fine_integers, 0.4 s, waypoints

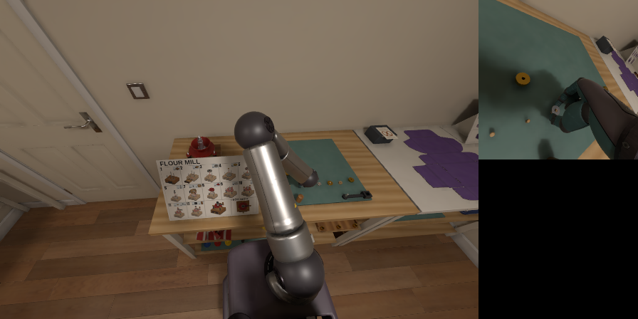R 443 -215 30, 0 0 -100, 72 -70 0, 6, tips 15 32 124, 15 62 125, 6 44 73, -10 40 65, -21 39 59. Base. Camera 20 148 759, 65 -5 -76, -8 -100 0
44263,-21539,2998,28919,12192,13,647,1531,3150,12434,1542,6244,12525,624,4351,7322,-972,4006,6485,-2147,3914,5855,0,0,0

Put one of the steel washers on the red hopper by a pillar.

44258,-21576,4198,28919,12195,14,0,1531,4050,12234,1642,5444,12325,627,4355,6896,-969,4002,6051,-2089,3914,5475,4,-6,-1
